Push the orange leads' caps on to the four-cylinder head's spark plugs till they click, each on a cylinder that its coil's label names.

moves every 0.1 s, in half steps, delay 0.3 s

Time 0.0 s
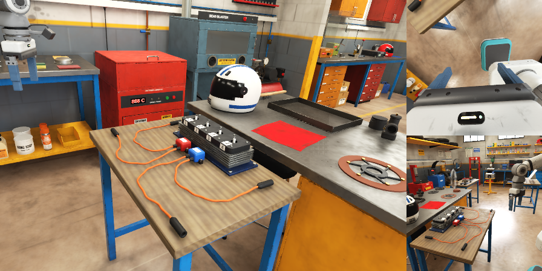C524 R371560453500600499518500402110e331476373

hold
B503500503
B511500509
B523500520
B534501532
R503502503 B543501543
B549502552
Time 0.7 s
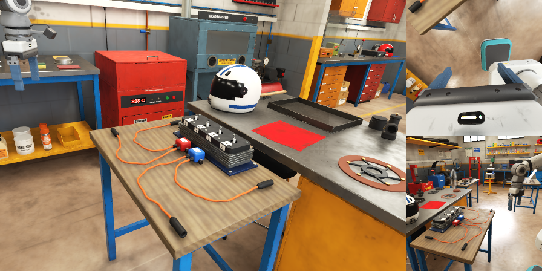C524 R372560454500600500519500402110e333476373

B553503558
B553503560
R498500499 B550503558
B543504554
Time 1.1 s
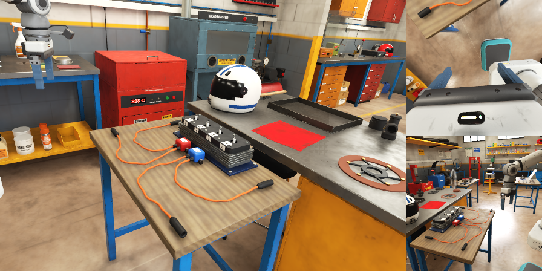C524 R382560462500600499526500403110e347476378

B534504546
B522505531
R498498499
R501498498
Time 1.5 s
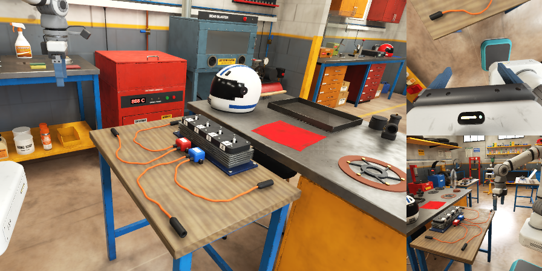C524 R388560473500600499538500407110e364476386

hold
R500500500
hold
hold
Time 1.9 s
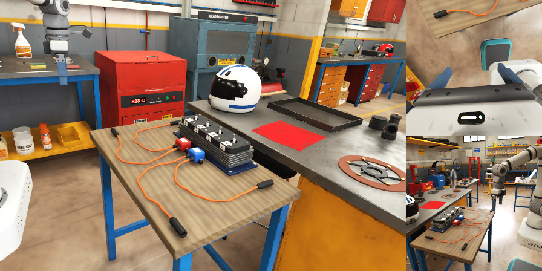C524 R388560475500600499541500409110e369476388

hold
hold
R515504521501506503500 B500500500
R533510542502512508500
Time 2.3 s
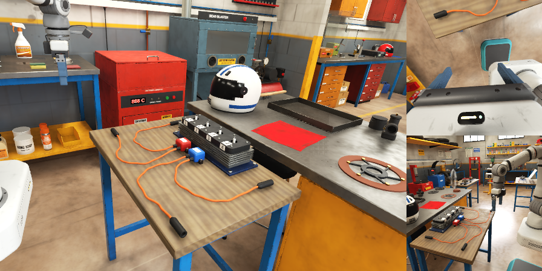C524 R388560476500600499541500409110e369476388

R551518562504522517500
R554522564506530520500
R555522560507534523500
R556524558507534523500
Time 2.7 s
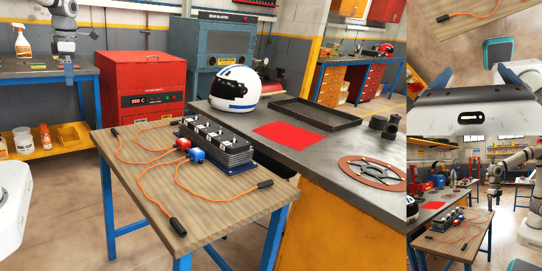C524 R393562481496600500536502407110e371476393

R555522551509534524500
R551522543510534522460
R547522534508534521460
R540526530507534523460
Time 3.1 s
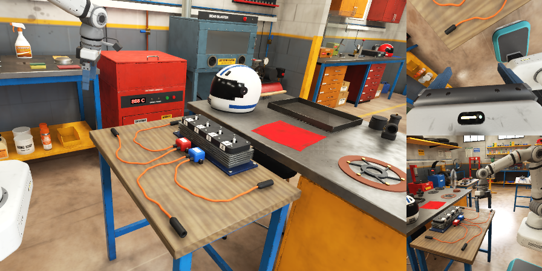C524 R404566493481598507513510401110e378479406

R536528522507534523460
R532532517507536523462
R524536515507536523500
R519544514509534524500
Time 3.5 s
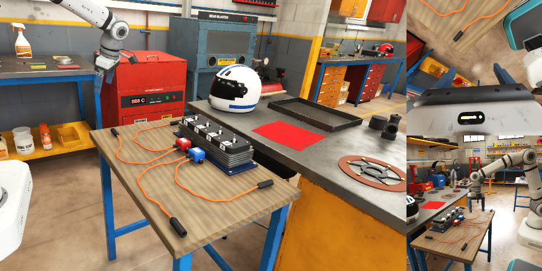C524 R413571500468593518487515402086e386483413

R514552516509534524500
R511558516507534523500
R505566522507534523500
R502574527507534523500
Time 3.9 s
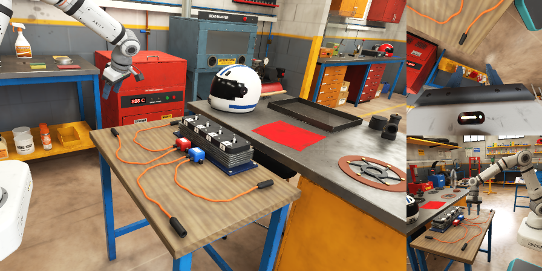C524 R418579503459586532462515409052e393486416

R500582533507534523500
R499586539507534523500
R497588543507536523500
R496586545507534523500
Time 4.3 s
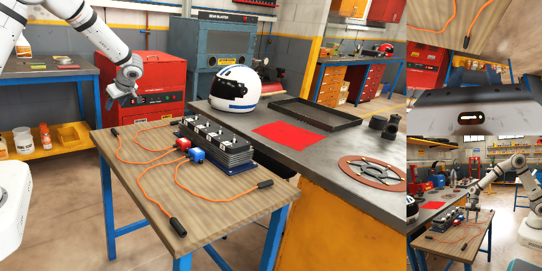C524 R419593508455577545439511421052e399490421

R493574541507528519500
R495558535506520513500
R495534523503512507500
R497518512
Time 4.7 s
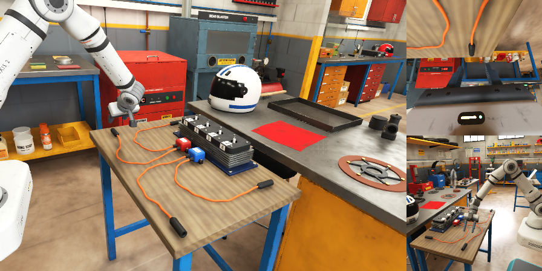C524 R419610516456568559421503438052e407499431

hold
hold
hold
hold
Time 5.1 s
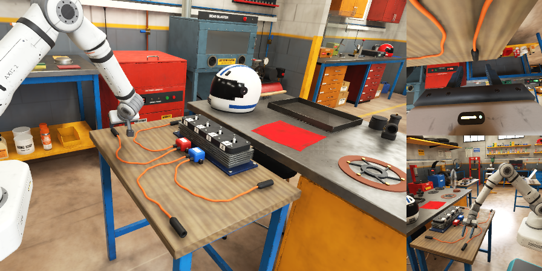C524 R418617520457565563417500444052e409505437

hold
R484518518
R470538533502500501492
R467556538
R476558527500500500481
R486542515
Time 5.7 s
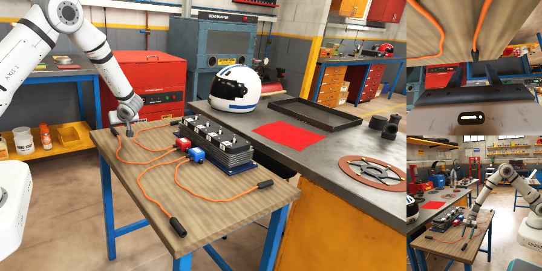C524 R416619522457564563417500444052e409505438

R493524507500500500460
R500508500500500500467
R501504498
hold
